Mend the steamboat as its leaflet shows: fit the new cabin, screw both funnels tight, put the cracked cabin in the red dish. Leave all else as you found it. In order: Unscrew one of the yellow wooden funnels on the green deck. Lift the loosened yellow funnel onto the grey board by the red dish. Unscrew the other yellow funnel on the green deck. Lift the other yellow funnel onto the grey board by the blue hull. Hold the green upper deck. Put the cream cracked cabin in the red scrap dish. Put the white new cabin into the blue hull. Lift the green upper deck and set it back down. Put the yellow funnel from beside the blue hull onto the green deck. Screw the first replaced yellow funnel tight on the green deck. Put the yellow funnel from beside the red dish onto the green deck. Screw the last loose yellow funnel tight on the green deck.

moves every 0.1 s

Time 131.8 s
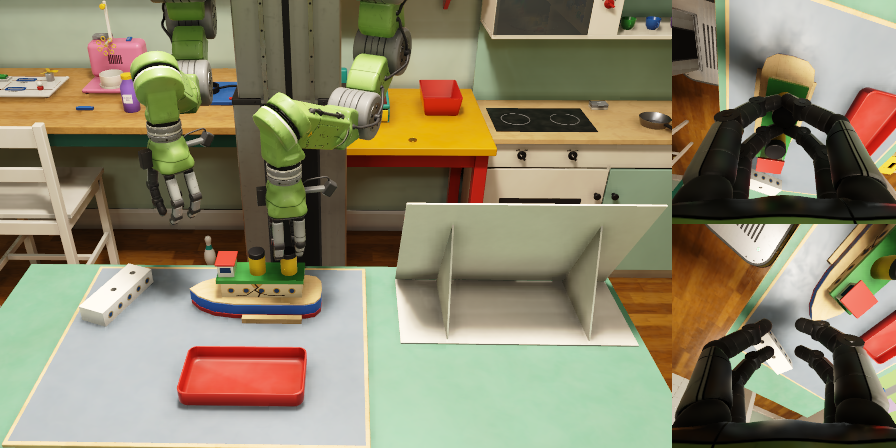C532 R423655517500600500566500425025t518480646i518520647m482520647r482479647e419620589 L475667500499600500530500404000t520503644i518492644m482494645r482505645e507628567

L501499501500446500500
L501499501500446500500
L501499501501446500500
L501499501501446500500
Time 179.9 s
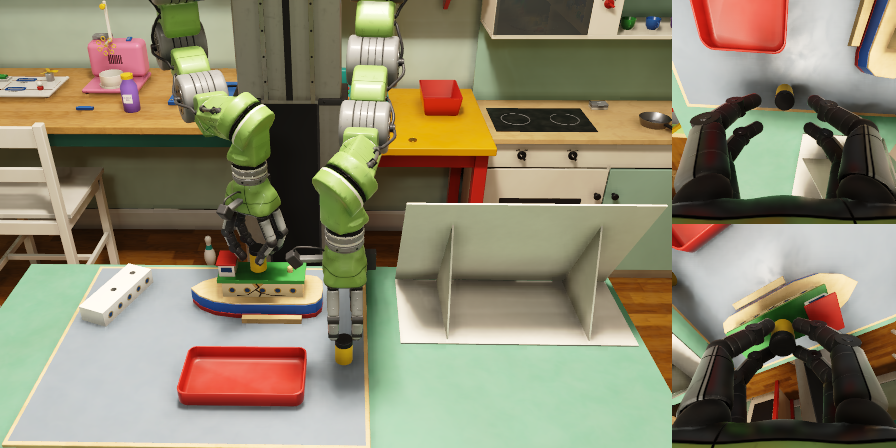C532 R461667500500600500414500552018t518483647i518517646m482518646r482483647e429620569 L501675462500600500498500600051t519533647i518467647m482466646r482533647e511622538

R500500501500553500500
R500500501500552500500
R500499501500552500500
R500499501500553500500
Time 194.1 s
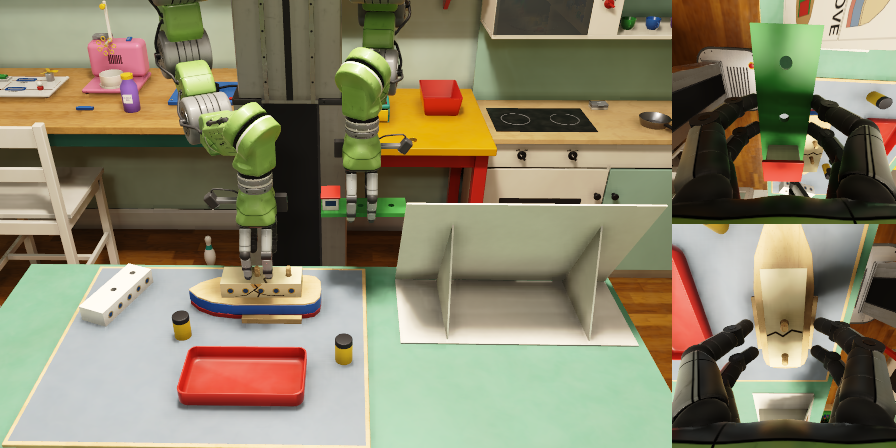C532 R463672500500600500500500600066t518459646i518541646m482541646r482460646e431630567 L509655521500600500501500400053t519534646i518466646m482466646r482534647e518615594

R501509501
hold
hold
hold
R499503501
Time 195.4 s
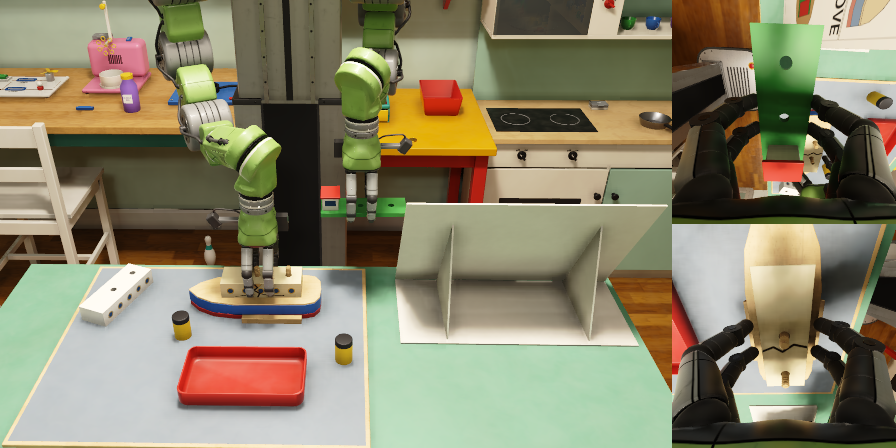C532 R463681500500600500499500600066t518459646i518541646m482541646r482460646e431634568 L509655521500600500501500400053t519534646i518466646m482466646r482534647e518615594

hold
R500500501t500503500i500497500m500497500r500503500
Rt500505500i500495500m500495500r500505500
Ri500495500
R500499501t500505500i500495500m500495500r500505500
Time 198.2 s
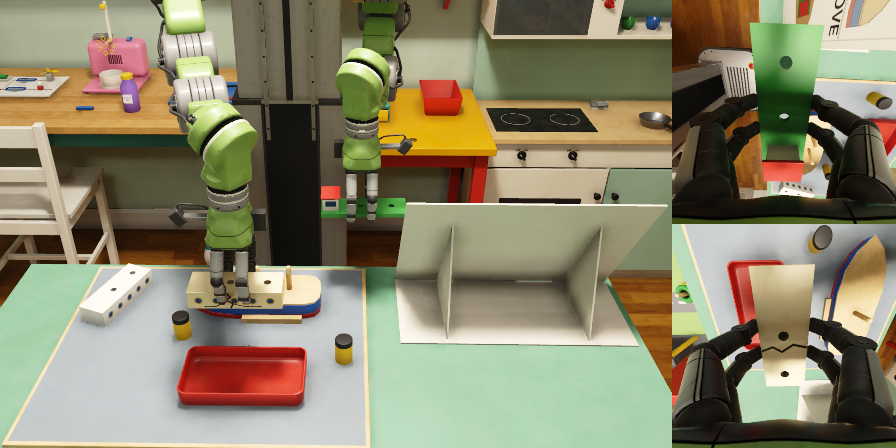C532 R458656458499600501500499600049t518468646i518532646m482532646r482468646e437608531 L509655520500600500501500400053t519534646i518466646m482466646r482534647e518618593

R496518473497500499500
R497533480e499493488 Le500501498
R498542488
R500542494
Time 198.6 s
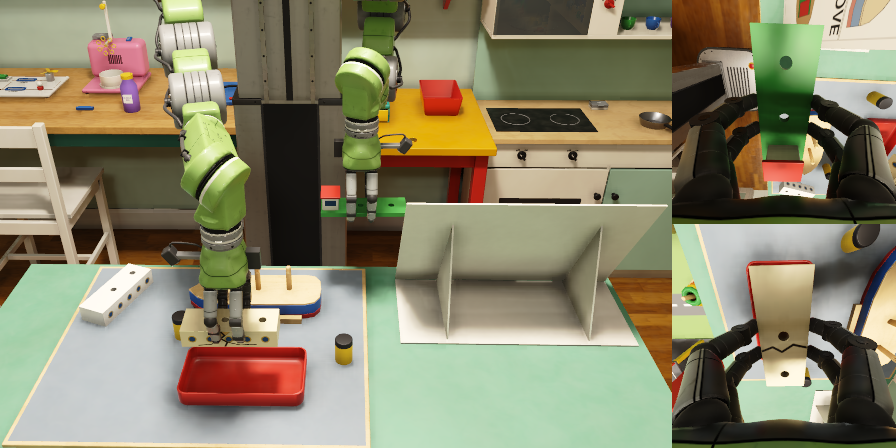C532 R457668449500600500500500600049t518468646i518532646m482532646r482468646e437604524 L509655521500600500501500400053t519534646i518466646m482466646r482534647e518618593

R500535499498501500500
R500524501
R500512502
hold
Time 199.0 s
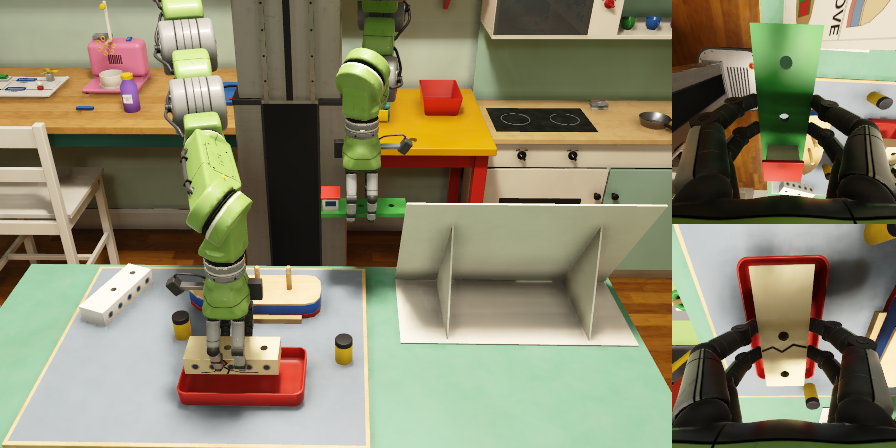C532 R457680448499600499501501600049t518468646i518532646m482532646r482468646e437606523 L509655521500600500501500400053t519534646i518466646m482466646r482534647e518618593

R500499501
hold
R500500501
R501503501499500499500
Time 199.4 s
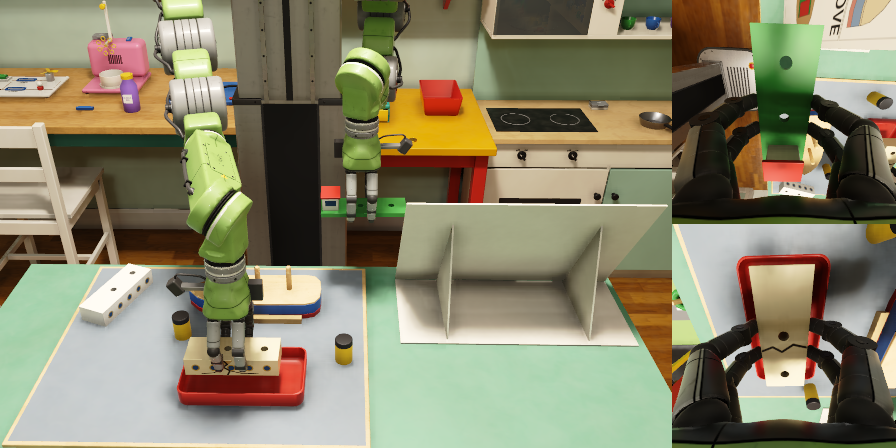C532 R457680448499600499501501600049t518468646i518532646m482532646r482468646e437606523 L509655521500600500501500400053t519534646i518466646m482466646r482534647e518618593

R503506501498500499500
R503509502
R503510501498500500500
R502512501
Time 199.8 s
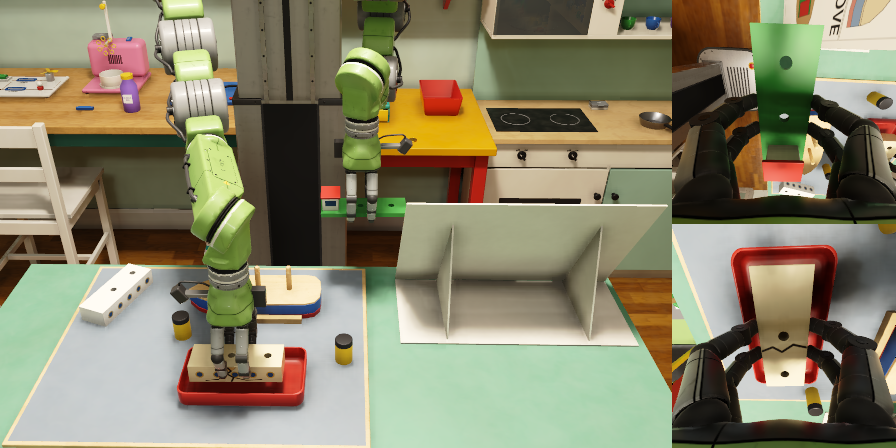C532 R459684448500600497501503600049t518468646i518532646m482532646r482468646e438607524 L509655521500600500501500400053t519534646i518466646m482466646r482534647e518618593

R501513501
R499511501
R499507502
R499503502
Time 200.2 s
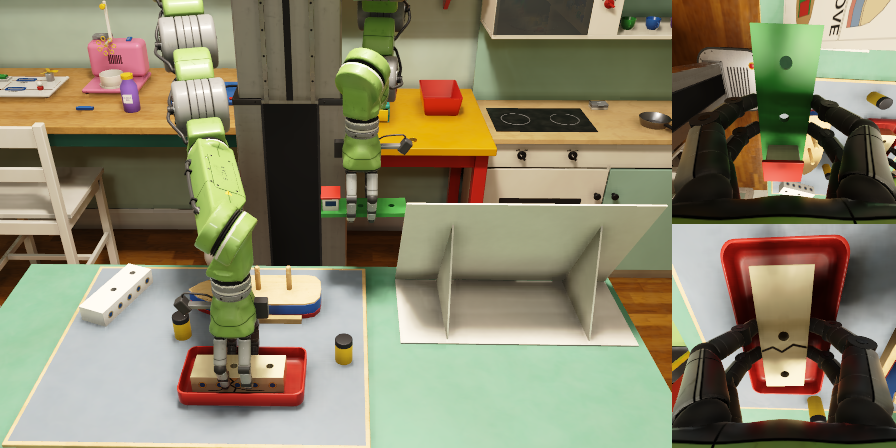C532 R459689448500600496501504600049t518468646i518532646m482532646r482468646e438607523 L509655521500600500501500400053t519534646i518466646m482466646r482534647e518618593

hold
hold
hold
Rt500510498i500485497m500485497r500516496
Rt500503499i500495499m500495499r500505499
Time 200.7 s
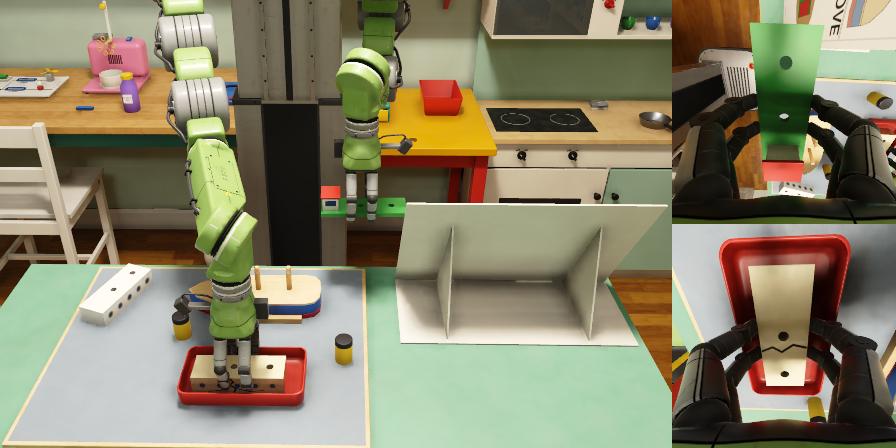C532 R459689448500600496501504600049t518467646i518532646m482532646r482468646e438606522 L509655521500600500501500400053t519534646i518466646m482466646r482534647e518618593

Rt500499500i500501500m500501500r500499500
R499500501500500500500t500499500i500501500m500501500r500499500
Rt500499500i500502500m500502500r500499500
Rt500498500i500502500m500502500r500498500
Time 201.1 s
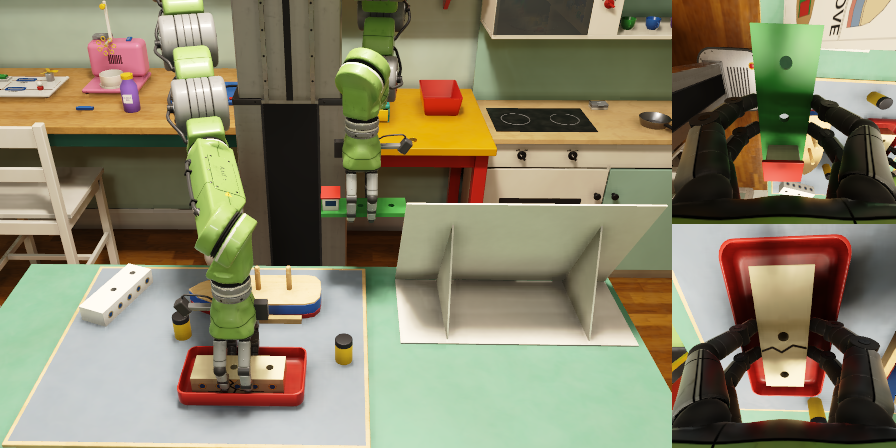C532 R459689448500600496501504600053t518465646i518535646m482535646r482465647e439606522 L509655521500600500501500400053t519534646i518466646m482466646r482534647e518618593

Rt500495500i500505500m500505500r500495500
Rt500496500
Rr500497500
hold
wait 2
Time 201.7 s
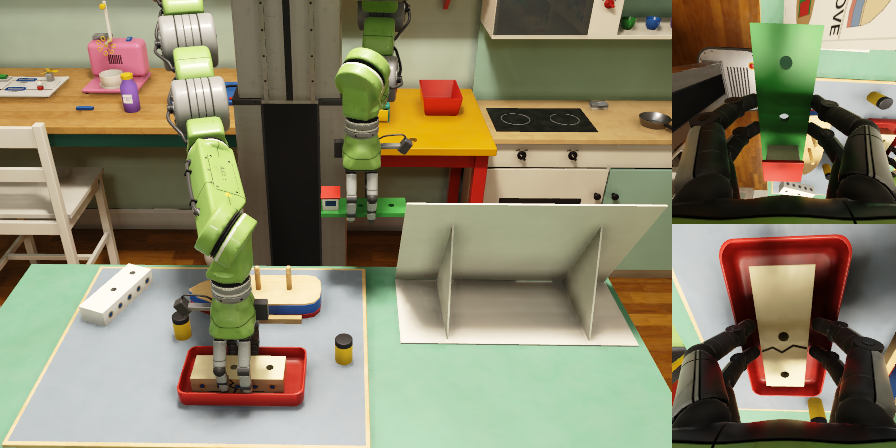C532 R459689448500600496501504600062t518461646i518539646m482539646r482461647e439606522 L509655521500600500501500400053t519534646i518466646m482466646r482534647e518618593

R500497502
R500491502
R499484502
R496479504
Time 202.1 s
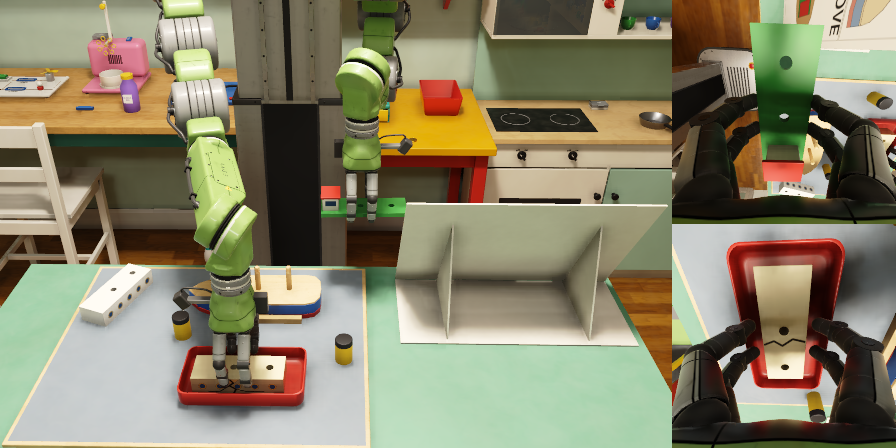C532 R459685448500600496501504600062t518461646i518539646m482539646r482461647e438607523 L509655521500600500501500400053t519534646i518466646m482466646r482534647e518618593

R492479508500498500500
R483483515501493500500
R472488524501487501500
R461492533501480501500
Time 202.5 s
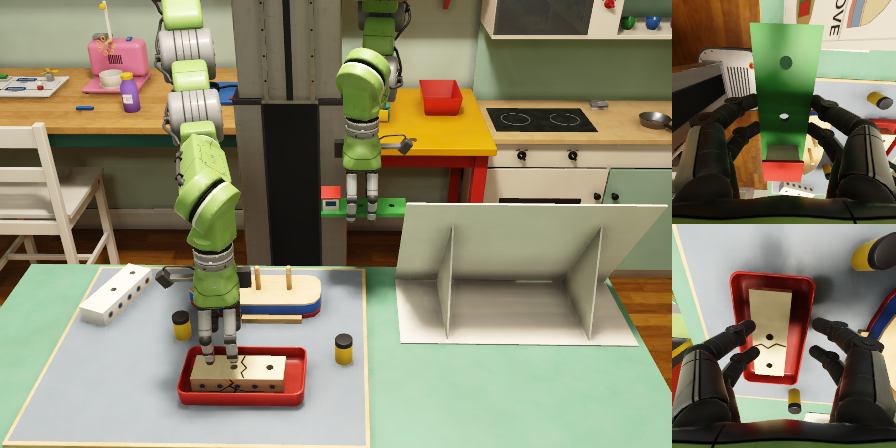C532 R450679455500600496488504599062t518461646i518539646m482539646r482461647e434615531 L509655521500600500501500400053t519534646i518466646m482466646r482534647e518618593

R454494539501475501500
R450496542502472501500
R449499543502471501500
R449500542502470501500
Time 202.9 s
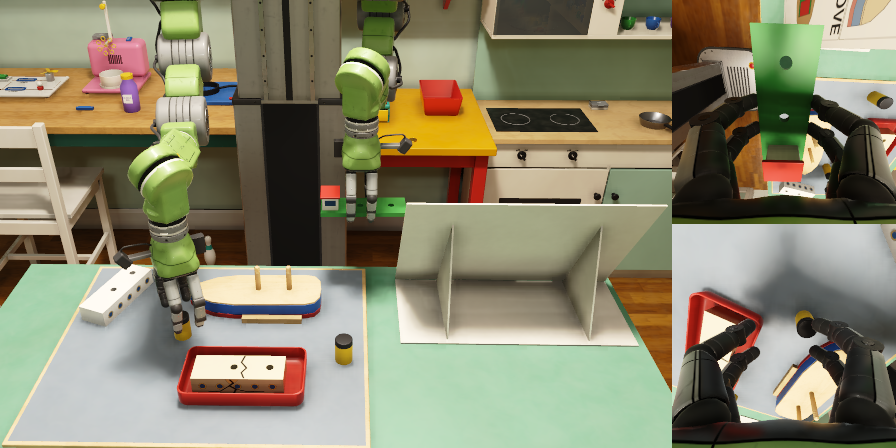C532 R430677472501600496450504586062t518461646i518539646m482539646r482461647e423624548 L509655521500600500501500400053t519534646i518466646m482466646r482534647e518618593

R450501542502470502500
R449501542502470502500
R450502543502471501500
R451503541502472501500
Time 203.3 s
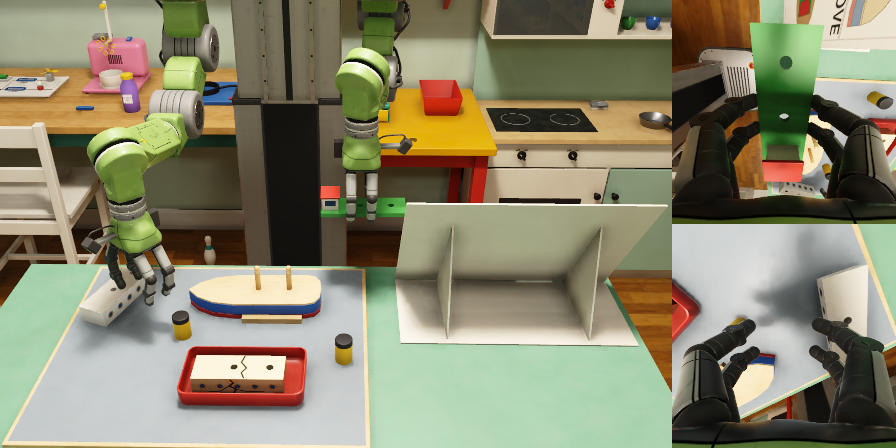C532 R409678490501600498418502558062t518461646i518539646m482539646r482461647e417627565 L509655521500600500501500400053t519534646i518466646m482466646r482534647e518618593

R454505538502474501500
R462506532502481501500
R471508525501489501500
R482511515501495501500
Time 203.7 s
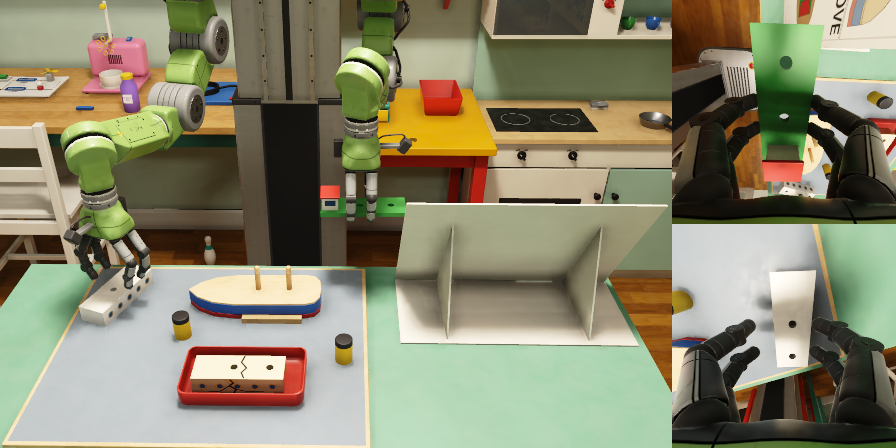C532 R394680501501600499407501537062t518461646i518539646m482539646r482461647e414627575 L509655521500600500501500400053t519534646i518466646m482466646r482534647e518618593

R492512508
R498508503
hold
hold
